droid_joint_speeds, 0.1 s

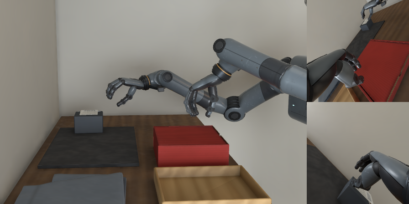R joints 32 38 4 85 49 -41 -15, 768 -385 157, 66 10 -75, 72 20 66, 34, tips 17 22 124, 26 72 125, 6 72 124, -15 72 121. L joints 68 64 -44 111 -105 74 -152, 522 59 180, 4 1 -100, -85 52 -3, 25, tips 17 -26 123, 25 -67 124, 6 -68 124, -15 -70 121. Torso joints 526. Base. Camera 915 1430 454, -16 -97 -17, -99 17 0

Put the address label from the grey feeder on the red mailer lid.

[0.13, -0.21, 0.21, -0.42, -0.85, 0.35, 0.46, 0.65, 0.000, 0.000, 0.000, 0.000, 0.000, 0.000, 0.000, 0.000, 0.000, 0.000, 0.000, 0.000, -0.01, 0.01, 0.00, 0.00, 0.01, -0.01, -0.01, 0.70, 0.000, 0.000, 0.000, 0.000, 0.000, 0.000, 0.000, 0.000, 0.000, 0.000, 0.000, 0.000, 0.000, 0.000, 0.000, 0.00]
